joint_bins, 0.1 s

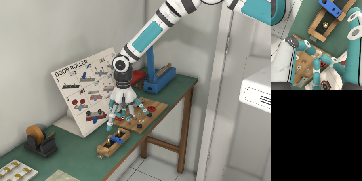R joints -34 59 80 0 41 38, 577 346 65, 0 0 -100, 100 -7 0, 18, tips 0 -17 132, 95 -31 142, 10 14 133, -10 13 132, -102 -33 139. Torso joints 770. Camera -153 959 665, 65 -61 -44, -68 -73 1

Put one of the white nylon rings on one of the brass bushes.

120 130 122 128 132 126 4 128 128 128 128 128 128 128 128 128 128 128 128 128 128 128 128
